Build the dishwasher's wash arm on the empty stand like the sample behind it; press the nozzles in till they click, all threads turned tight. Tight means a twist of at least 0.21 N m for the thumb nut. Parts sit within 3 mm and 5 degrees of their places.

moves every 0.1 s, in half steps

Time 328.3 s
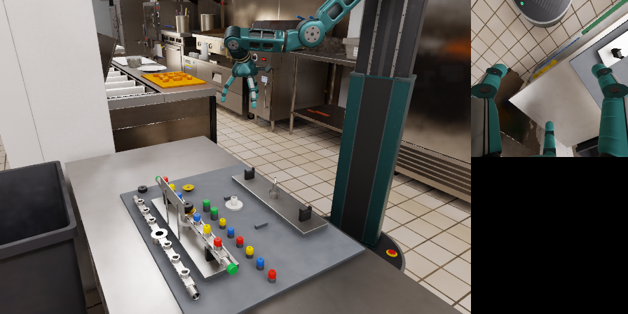C525 R509586568500600500441500419148t500416653i573542653m427542653e564524553

hold
R499498479499492502500t500506500i495497500m505497500
R494496448498482503500t500512500i490494500m510494500
R496494416498470503500t500511500i490494500m510494500
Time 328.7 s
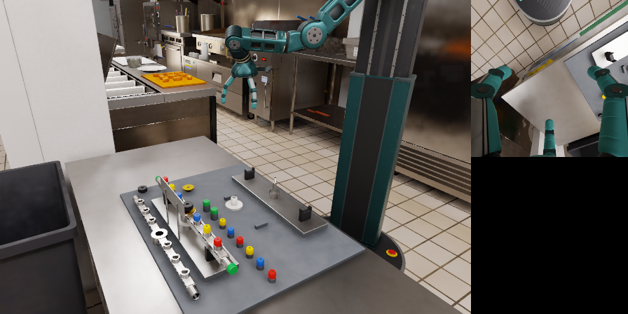C525 R508586563499600499446499416138t500423653i567539653m433539653e565525550

R499492392495462504500t500509500i491495500m509495500
R508492378494458505500t500506500i491495500m509495500
R516492376494456505500t500505500i491495500m509495500
R524488380493454502500t500505500i491495500m509495500
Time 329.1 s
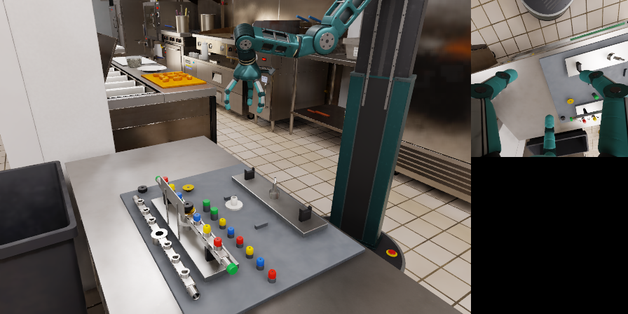C525 R510584534497600494479494402111t500434653i554531653m446531653e571529539

R530488385493454502500t500507500i491495500m509495500
R539488386493452502500t500508500i490494500m510494500
R547488388493452502500t500508500i490494500m510494500
R554486393495452504500t500508500i490494500m510494500
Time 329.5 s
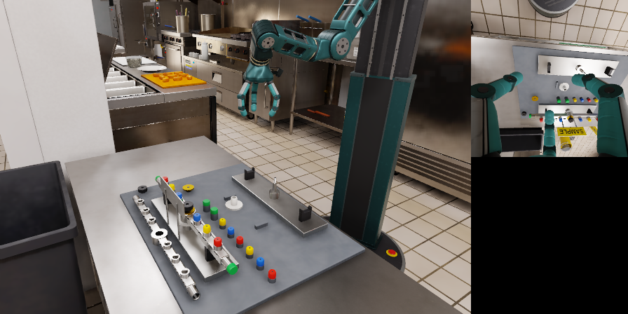C525 R519581509498599489516489402086t500443653i542524653m458524653e579532530

R563486397495452504500t500508500i490494500m510494500
R571486400494450501500t500508500i489494500m511494500
R577486405494448501500t500510500i489494500m511494500
R583484414496448502500t500512500i489493500m511493500
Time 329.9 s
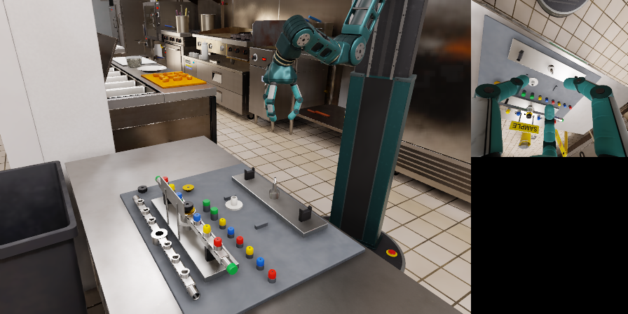C525 R535578487501599486552487416059t500455653i530517653m470517653e589535524

R588482421496446502500t500512500i495497500m505497500
R596482427497444500500t500513499i495497499m505497499
R601480433499442502500t500513499
R606480443500440503500t500510497i484491494m516491494
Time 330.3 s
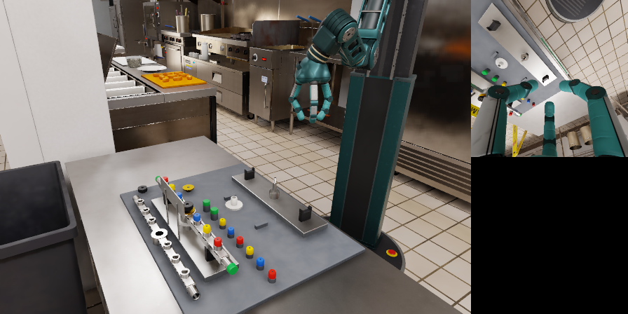C525 R557574471505599486583488446038t500471652i523513652m477513652e601538522

R609480452500440503500t500501500i499499500m501499500
R611480463500438503500t500503499i497498499m503498499
R611478473502434504500t500514495i487492493m513492493
R606478483504434505500t500500501i504502502m496502502
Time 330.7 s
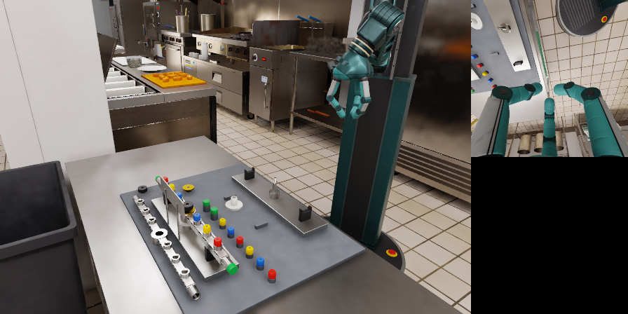C525 R582569464507599492599492492014t500481649i512507648m488507648e611541523

R602478492505436506500t500496502
R590480501504438508500t500493503
R577482508506440509500t500498501i505503501
R558484509507452508500m498501500
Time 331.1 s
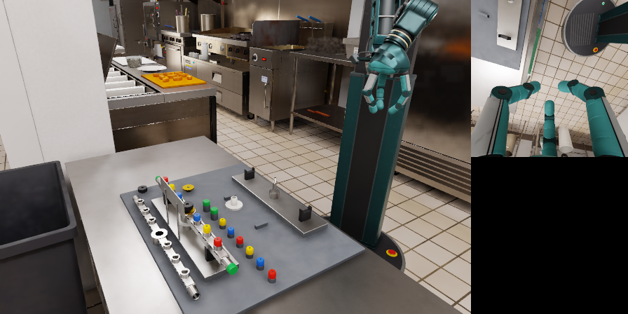C525 R601564465502600498593499537035t500474652i522513653m478513653e619543527

R535488507504468505500
R516496505502484501500
R506500502500494500500
R500500500
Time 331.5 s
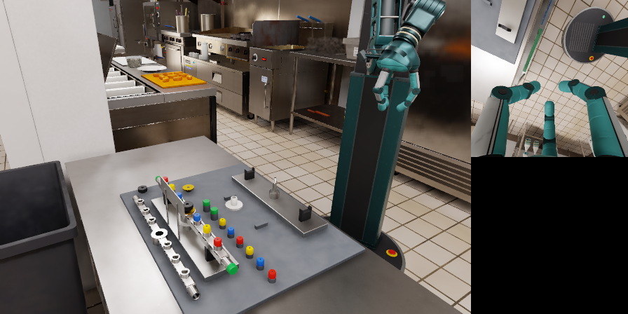C525 R604563466500600499588500548036t500474652i523513652m477513652e621543529

hold
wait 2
B500500497
B500500489
B500500478
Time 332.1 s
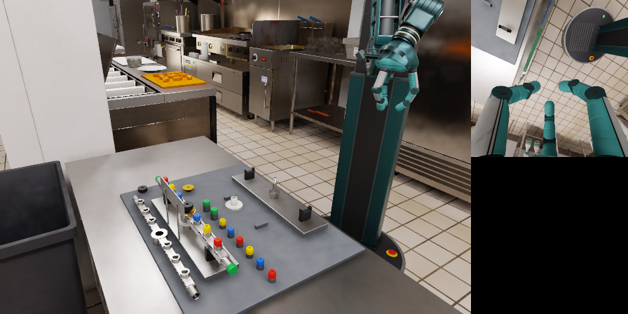C525 R603563466500600499589500546036t500474652i523513652m477513652e621543529

B500500467
B500500457
B500500449
R497500501 B500500441
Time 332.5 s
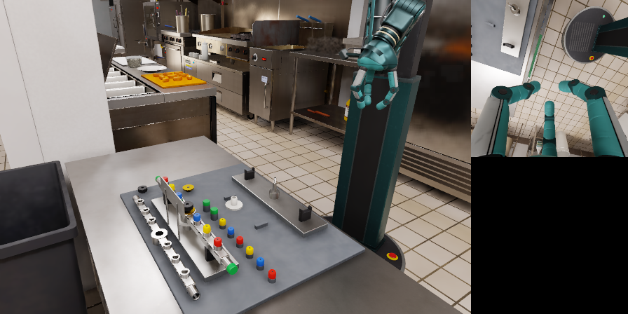C525 R590563471500600499594500535036t500474652i523513652m477513652e616543531

B500500434
R499500502 B500500429
B500500426
B500500423
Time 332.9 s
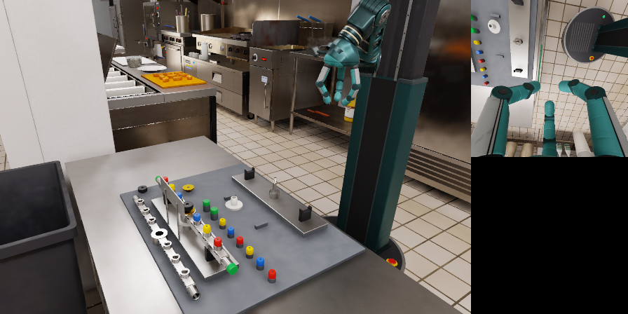C525 R570563482500600499599500514036t500474652i523513652m477513652e608543535

B500500421
B500500422
B500500424
B500500428
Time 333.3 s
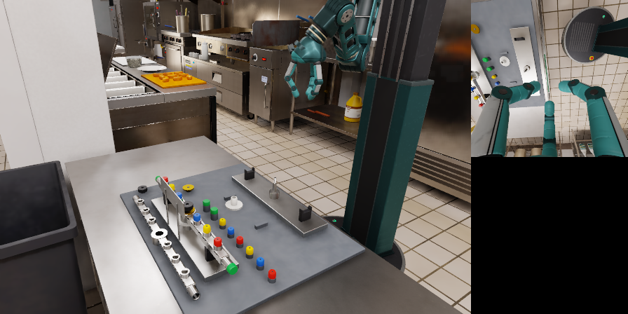C525 R553563498500600499600500493036t500474652i523513652m477513652e601543542

B500500433
B500500440
B500500447
B500500456
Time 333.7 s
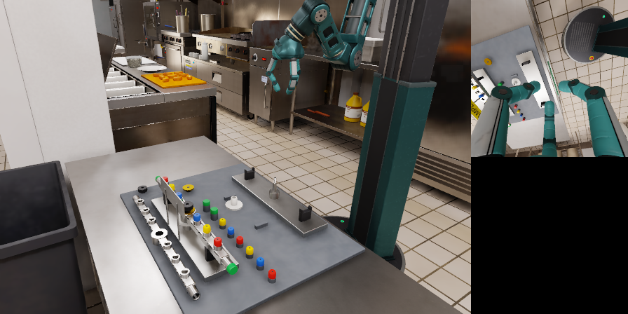C525 R540563517500600499596500472036t500474652i523513652m477513652e597543549

B500500466
B500500476
R502500498 B500500486
B502500495
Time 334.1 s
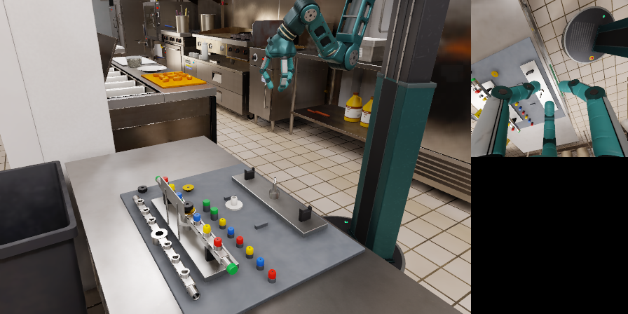C525 R536563524500600499593500464036t500474652i523513652m477513652e595543552

B510500500
B523500501
B536500500
R487504499 B547500500
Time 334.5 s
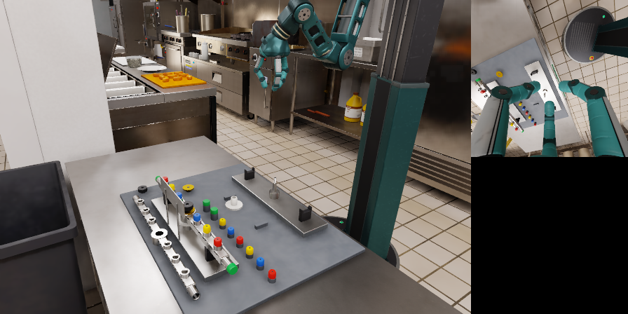C525 R531563524499600500593501464036t500474652i523513652m477513652e586543551

B555500500
B560500500
B561500499
B559500499
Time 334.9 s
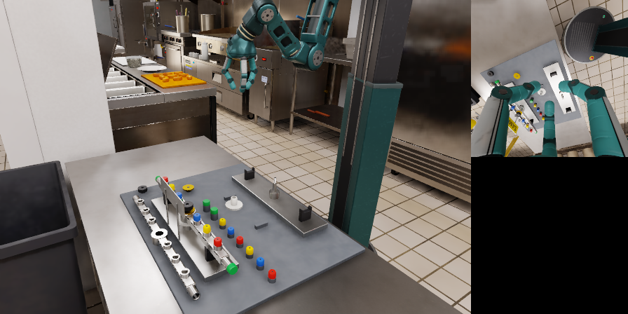C525 R501563521500600500593500464036t500474652i523513652m477513652e561543549

B554500499
B546500500
B536500500
B523500500
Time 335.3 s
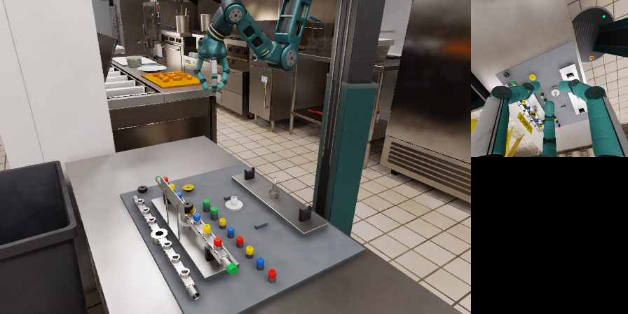C525 R480564520500600500593500464036t500474652i523513652m477513652e540543548

B510500500
hold
hold
hold
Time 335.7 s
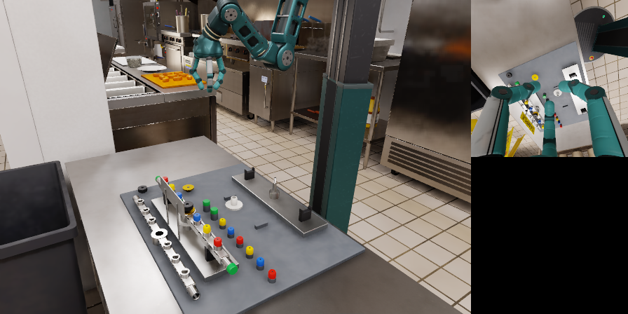C525 R479563520500600500593500464036t500474652i523513652m477513652e537543548

hold
hold
hold
hold
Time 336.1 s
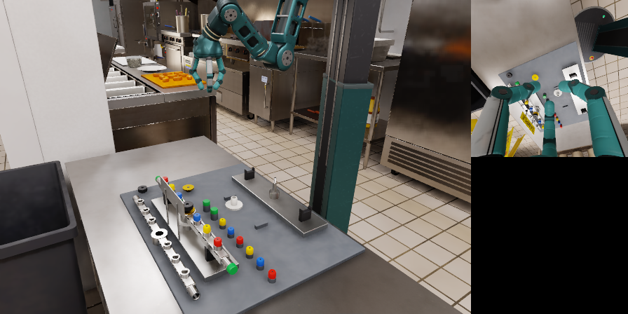C525 R478564520500600500593500464036t500474652i523513652m477513652e537543548

hold
hold
E501500
E514499
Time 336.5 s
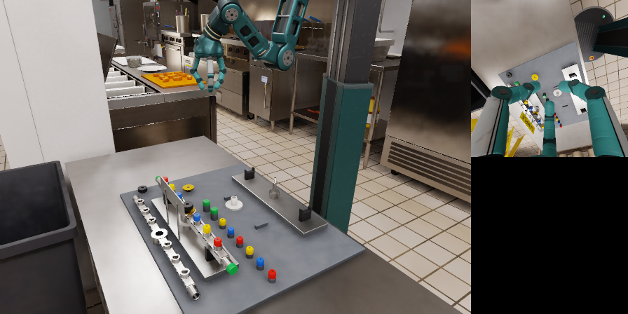C525 R479563520499600500593500464036t500474652i523513652m477513652e537543548

E539499
E571497
E603496
E628495
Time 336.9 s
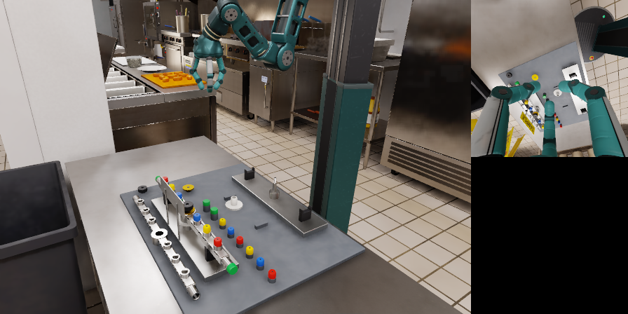C525 R478563520500600500593500464036t500474652i523513652m477513652e537543548

E642495
E645495
E635495
E614496
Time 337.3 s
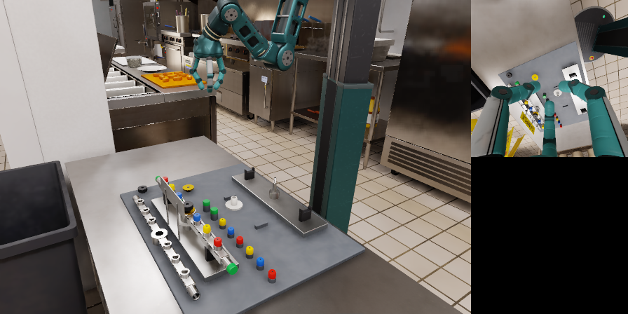C525 R478563520500600500593500464036t500474652i523513652m477513652e537543548

E583497
E549498
hold
hold
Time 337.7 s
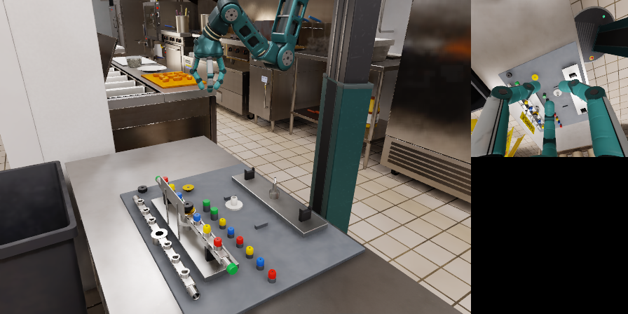C525 R479563520500600500593500464036t500474652i523513652m477513652e537543548

hold
hold
hold
hold
R509506479500492500500t500503500i497498500m503498500
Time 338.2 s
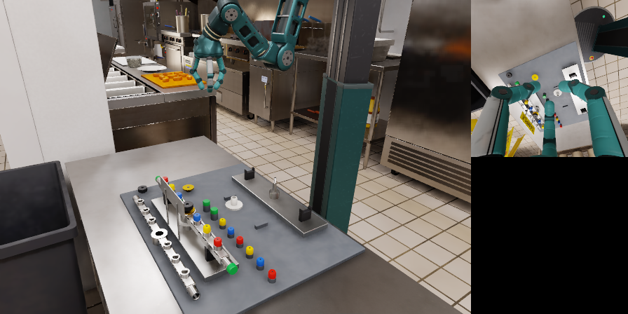C525 R479563519500600500593500464036t500474652i523513652m477513652e537543548

R518514456500482500500t500506498i492495497m508495497
R525522435500474500500t500501500i499499500m502499500
R530524422500470500500t500505498i493496497m507496497
R534526417500468500500t500512495i485491492m515491492
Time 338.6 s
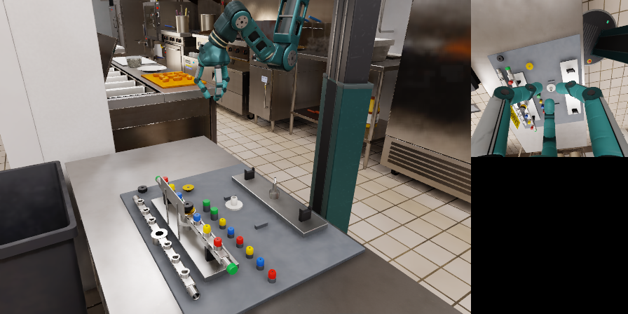C525 R485568504500600500599500484021t500480651i516509650m484509650e540543545

R534526417500466500500t500501500i498499500m502499500
R534526417499466498500t500494503i507504504m492504504
R534526417499468498500
R533526415498468501500
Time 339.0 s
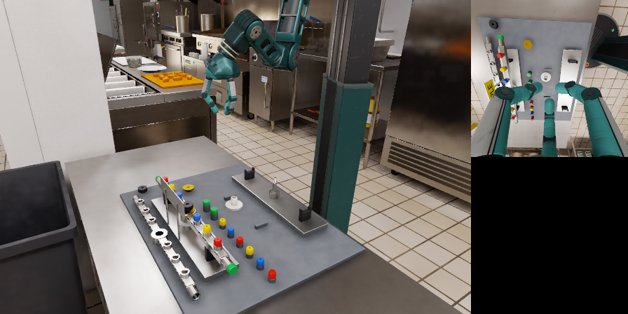C525 R491573488500600501600500506026t500478652i518510652m482510652e541542540

R534526417498466501500
R532524421499468498500
R529522430499472498500
R519514450497480500500
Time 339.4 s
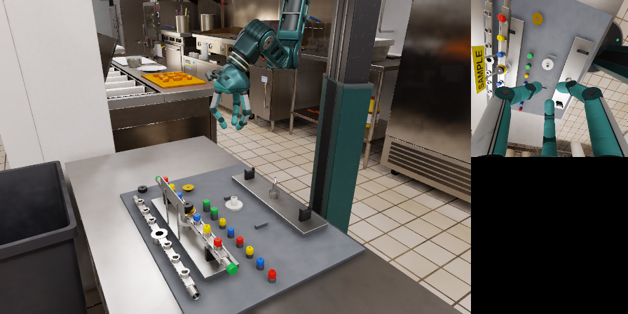C525 R498579471500600501595500530029t500477653i519511652m480512653e542540533

R511508470498488501500
R505504487
hold
hold
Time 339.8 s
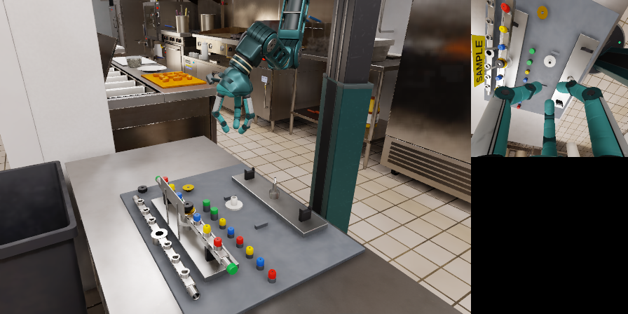C525 R500580467500600500594500535029t500477653i520511652m480512653e542539531

hold
hold
R500502500
R500510500e500510500
R500520500e500522500
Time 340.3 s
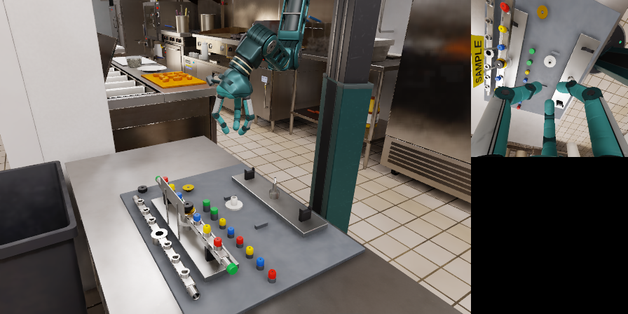C525 R500582467500600500594500535029t500477653i520511652m480512653e542540531

R500530500e500534500
R500540500e500540500
R500550500e500542503
R500550500e500542503
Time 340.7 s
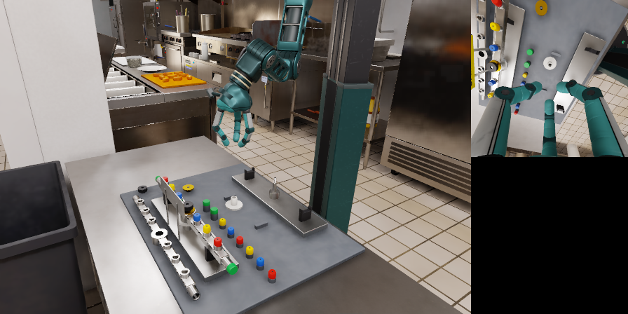C525 R500592467500600500594500535029t500477653i520511652m480512653e542548531

R498544501e500542503
R498540501e498542501
R500540500e500542500
R500540500e500542500
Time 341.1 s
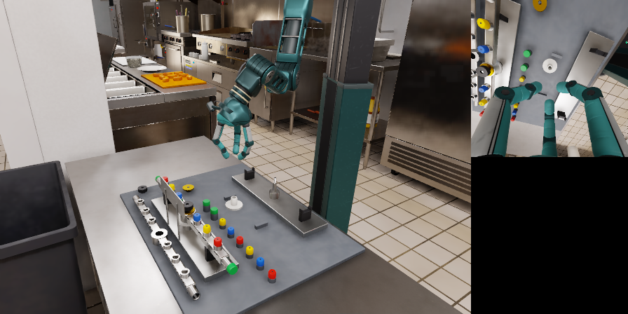C525 R500600467500600500594500535029t500477653i520511652m480512653e542558532

R500540500e500542500
R500542500e500542500
R500542500e500542500
R500542500e500542500
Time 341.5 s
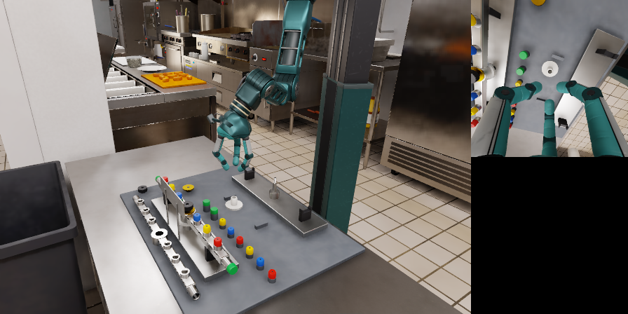C525 R500611467500600500594500535029t500477653i520511652m480512653e542567532

R500540500e500542500
R500542500e500542500
R500540500e500542500
R500542500e500542500
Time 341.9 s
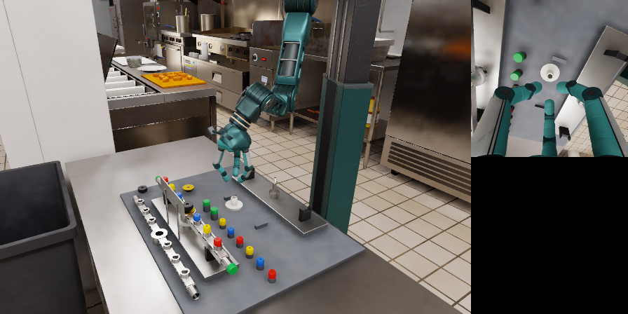C525 R500620467500600500594500535029t500477653i520511652m480512653e542576531

R500540500e500542500
R500540500e500542500
R500536500e500542500
R500528500e499540498
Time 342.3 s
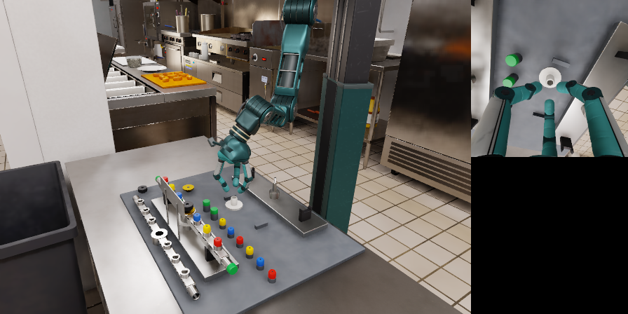C525 R500628467500600500594500535029t500477653i520511652m480512653e542586531

R500518500e499526498
hold
hold
hold
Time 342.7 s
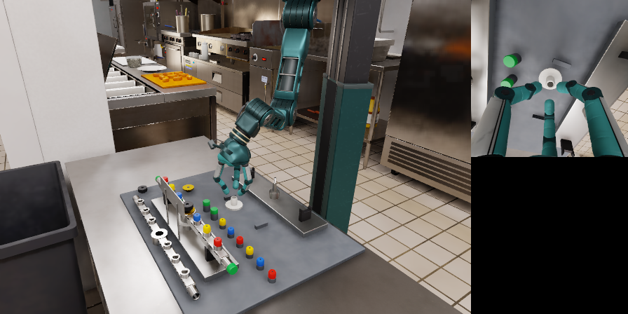C525 R500629467500600500594500535029t500477653i520511652m480512653e542589531

hold
R500524503
R500546503
R500546503499500498500
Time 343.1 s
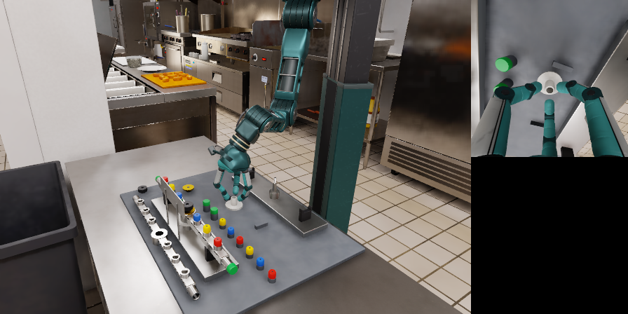C525 R500636467500600500594500535029t500477653i520511652m480512653e543589532

R500534503
R500520503
hold
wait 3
Rt500506500i496497500m505497500
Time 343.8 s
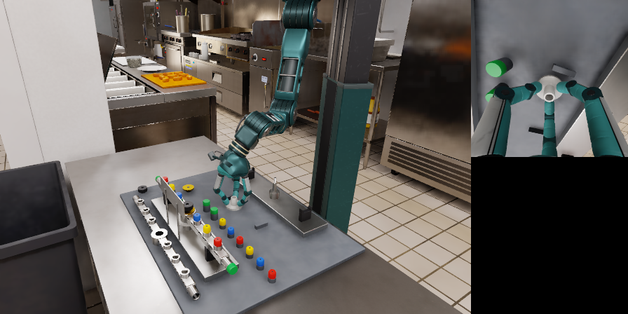C525 R500639467500600500594500535029t500477653i520511652m480512653e543590533

Rt500511500m509495500
Rt500505500i495497500m505497500
Rt500505500i495497500m505497500
Rt500503499i496498499m504497498
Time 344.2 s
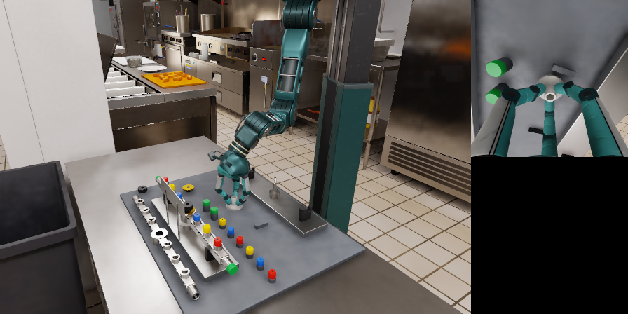C525 R500639467500600500594500535017t500484653i515509653m485508653e543590533

Rt500510495i490494494m512493493
Rt500512493i486492491m516491490
Rm515491491
R503486500500498500500t500511495
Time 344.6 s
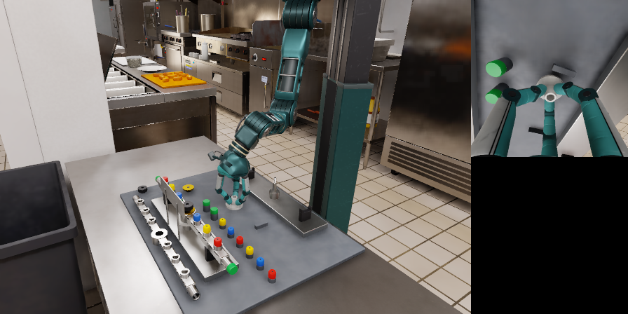C525 R500639467500600500594500535014t500486652i515508652m487508652e543590533

R504462499
R520444503500494500500
R546434509500484500500
R566432514502476499500t500512494i486492492m515491491
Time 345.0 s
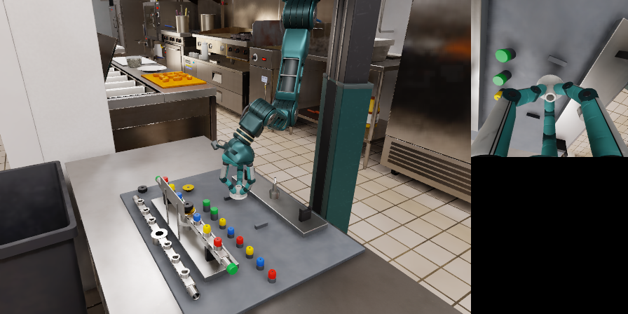C525 R503630468500600499592500539014t500486652i514508652m487508652e544590534

R574434514502474499500t500513493i484490490m517490489
R578436513502474499500t500515492i482489489m519489488
R578436513502474499500i481489488m520488487
R573452512502474499500t500515492
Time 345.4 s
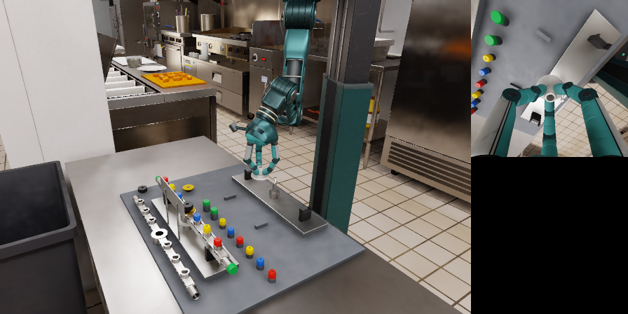C525 R521614471500600500582500558014t500486652i514508652m487507652e549591536

R565482513502476499500
R547506511502484499500
R522522504499492498500t500513494i484490491m517490490
R504522499499498498500t500511495i487492493m514492492
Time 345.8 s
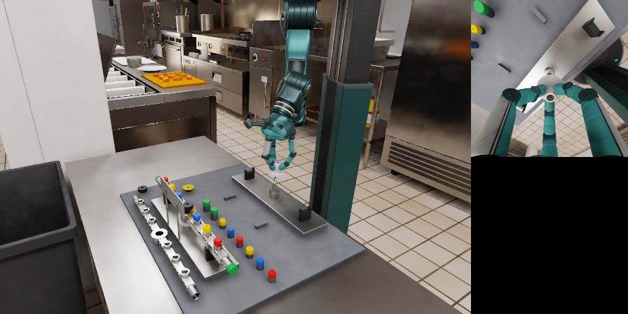C525 R531612473500600500574500568014t500486652i514508652m487507652e552593539

hold
R499504498
hold
hold
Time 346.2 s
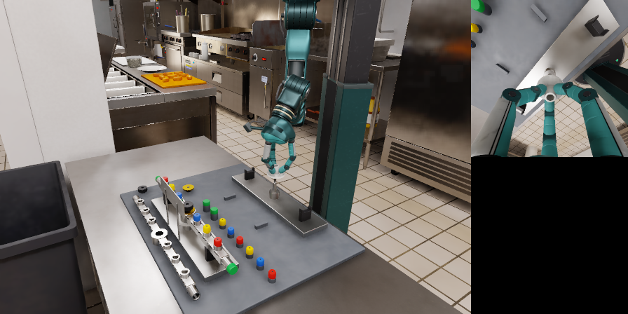C525 R531615473500600500574500568014t500486652i514508652m487508652e553593540

hold
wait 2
R498510501
R498522501497500500500
R498528501
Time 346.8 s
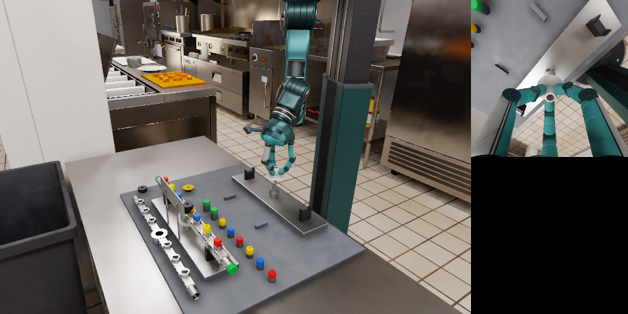C525 R531617473500600500574500568014t500486652i514508652m487508652e553593542

R500530500
R500530500
R500530500
R500530500
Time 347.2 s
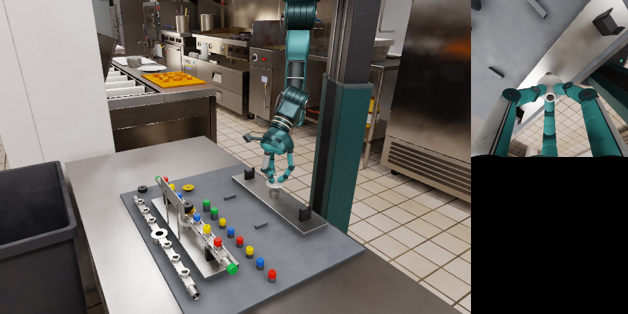C525 R531623473501600499574500568014t500486652i514508652m487508652e553594545

R500530500
R500526500
R500520500
R500512500
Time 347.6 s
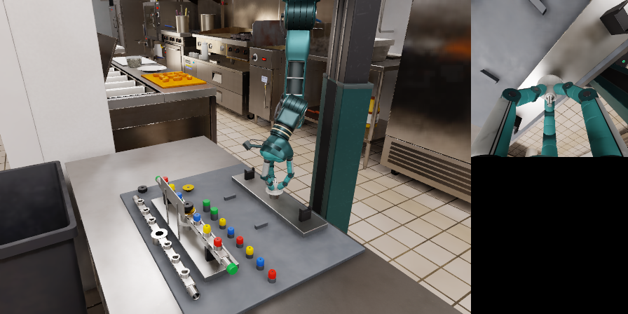C525 R531630473501600499574500568014t500486652i514508652m487508652e554595547

hold
Rt500512494i485490491m515490491
Rt500514492i483489489m517489489
R500500500500500500500t500516492i481488488m519488488
Ri481488488m519488488
Rt500515492i481488488m519488488
Ri481488488m519488488
Rt500513493i484490490m516489490
Rt500506498i493496497m507495497
Rt500499500i501500500m499500500
Rt500499500
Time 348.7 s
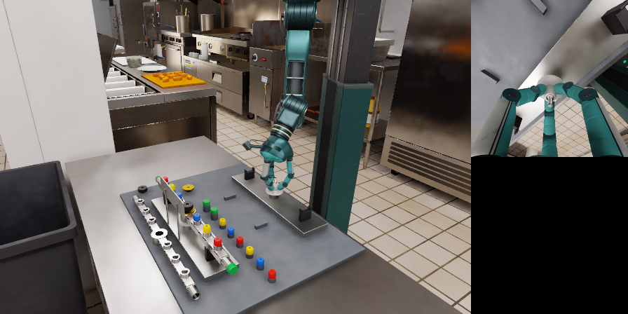C525 R531630473500600498574501568015t500485652i515509652m487508653e554595547

Rt500499500i501501500m499501500
Rt500498500i501501500m498501500
Rt500495500i504502500m496502500
Rt500491500i507504500m493504500
